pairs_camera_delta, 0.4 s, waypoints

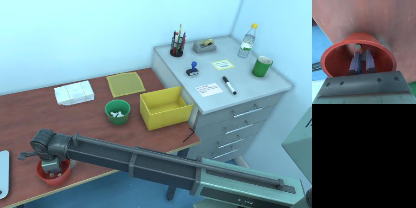R -406 258 903, -8 71 70, -29 -69 66, 13. Base. Camera 1638, 8 -71 -70

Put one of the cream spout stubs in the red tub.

grip=+12 | base forward=+0 left=+0 turn_left=+0.0
